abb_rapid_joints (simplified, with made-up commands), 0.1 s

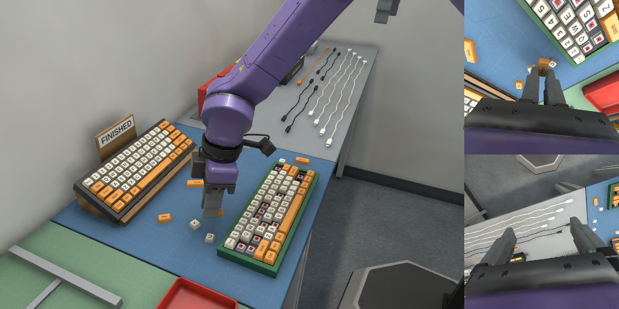R joints 145 31 70 114 105 101 -140, 353 -58 1146, 0 0 -100, 0 100 0, 94. L joints 138 19 -25 97 13 -31 16, 484 508 884, 14 11 -98, -68 73 -1, 14. Torso joints 742. Camera 195 877 1320, 45 -69 -56, -84 -54 0
T_ROB_R: MoveAbsJ [144.7,30.8,70.2,113.7,105.1,101.5,-139.5], v10, fine, tool0;
T_ROB_R: g_MoveTo 94.0;
T_ROB_L: MoveAbsJ [137.6,19.4,-25.1,97.3,12.6,-31.1,16.2], v10, fine, tool0;
T_ROB_L: g_MoveTo 14.2;
Set_torso [742.2];

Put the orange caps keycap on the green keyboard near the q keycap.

T_ROB_R: MoveAbsJ [144.7,30.9,70.2,113.8,105.1,101.4,-139.4], v10, fine, tool0;
T_ROB_L: MoveAbsJ [137.7,12.3,-33.3,105.9,24.1,-29.7,37.8], v400, fine, tool0;
T_ROB_L: g_MoveTo 11.2;
